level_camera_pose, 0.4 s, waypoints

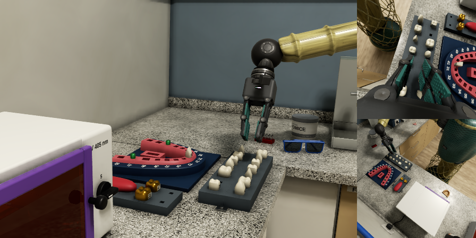R 200 266 999, -21 86 -47, -92 -1 39, 25. Base. Camera 380, 1 23 97, 100 -2 0
R550566500479586453408499539025 B500500500

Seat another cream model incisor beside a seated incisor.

R555572500481586453407500537025
